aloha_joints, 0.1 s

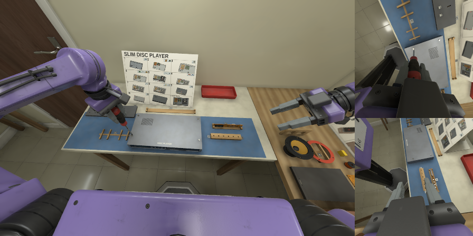R joints 126 101 76 116 -6 -115 -24, 362 -332 258, 2 70 -71, 100 -3 0, 55. L joints 129 69 72 127 -28 -118 156, 380 241 214, 0 -1 -100, 86 -52 1, 30. Torso joints 665. Base. Head 2 55. Camera 122 3 589, 57 2 -82, 4 -100 0
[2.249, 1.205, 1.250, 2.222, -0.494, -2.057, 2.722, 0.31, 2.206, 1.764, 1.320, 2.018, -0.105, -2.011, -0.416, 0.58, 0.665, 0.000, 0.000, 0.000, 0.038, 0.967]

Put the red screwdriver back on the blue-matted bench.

[2.162, 1.138, 1.395, 2.198, -0.479, -1.904, 2.512, 0.00, 2.206, 1.759, 1.315, 2.027, -0.116, -1.991, -0.420, 0.58, 0.665, 0.000, 0.000, 0.000, 0.038, 0.967]
